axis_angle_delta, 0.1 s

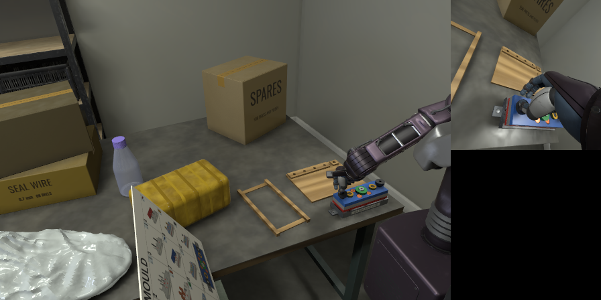R 461 -65 83, 1 0 -100, 96 -27 1, 12, tips 14 36 99, 21 59 105, 5 63 105, -9 35 53, -18 33 49. Base. Camera -255 405 741, 84 -14 -52, -20 -98 -7

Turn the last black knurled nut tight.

position: -0.2 -0.1 -0.6; rotation: -0.24 0.97 -0.02 0.6; gripper: 5.0; thumb: 0.1 -3.5 0.4; index: -0.1 0.6 0.0; middle: -0.1 0.1 0.0; ring: 0.0 0.0 0.2; little: 0.0 0.0 0.0
base: 0.0 0.0 0.0
